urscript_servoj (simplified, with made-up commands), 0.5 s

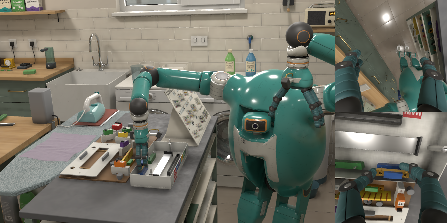R joints 85 81 -78 105 98 -79 5, 442 -317 947, -2 3 -100, 79 61 1, 59, tips 0 -40 145, 12 25 145, -12 46 146. L joints 119 81 -70 92 -63 116 -45, 404 305 1252, 0 0 -100, 0 -100 0, 126, tips 0 75 145, 12 -74 147, -12 -74 147. Torso joints 479. Base. Camera 1467 837 1647, -68 -67 -30, -69 72 -5
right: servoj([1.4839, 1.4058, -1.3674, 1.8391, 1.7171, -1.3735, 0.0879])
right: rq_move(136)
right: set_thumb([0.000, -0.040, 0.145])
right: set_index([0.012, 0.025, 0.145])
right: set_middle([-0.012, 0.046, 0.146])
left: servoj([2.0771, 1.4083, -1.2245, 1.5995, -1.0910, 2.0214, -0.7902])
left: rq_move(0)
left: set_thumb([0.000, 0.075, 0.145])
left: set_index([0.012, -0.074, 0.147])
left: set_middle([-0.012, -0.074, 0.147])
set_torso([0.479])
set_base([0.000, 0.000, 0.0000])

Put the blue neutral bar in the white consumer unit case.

right: servoj([1.4665, 1.4026, -1.3695, 1.8309, 1.7183, -1.3619, 0.0755])
right: rq_move(166)
right: set_thumb([0.000, -0.025, 0.142])
right: set_index([0.012, 0.026, 0.145])
right: set_middle([-0.012, 0.023, 0.144])
set_base([0.000, 0.000, 0.0001])
